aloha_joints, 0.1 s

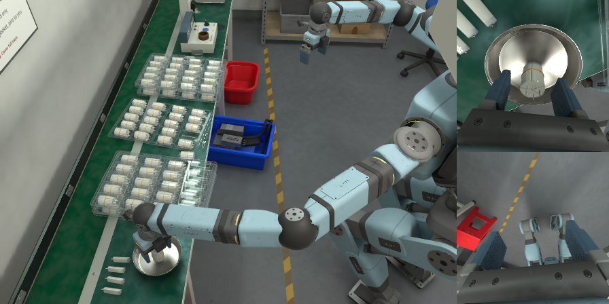R joints 97 8 -81 82 -85 101 -105, 588 49 274, 0 0 -100, 0 -100 0, 94. L joints 107 89 -121 55 98 -79 -34, 393 943 67, 0 0 -100, 0 -100 0, 65. Torso joints 149. Camera -209 1147 1119, 53 -44 -73, -65 -76 -1
[1.870, 1.546, -2.108, 0.963, 1.712, -1.383, -0.597, 0.69, 1.689, 0.139, -1.406, 1.425, -1.480, 1.767, -1.837, 1.00, 0.149]

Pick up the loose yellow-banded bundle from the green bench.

[1.907, 1.565, -2.056, 0.993, 1.651, -1.443, -0.576, 0.69, 1.689, 0.140, -1.405, 1.426, -1.480, 1.767, -1.837, 1.00, 0.149]
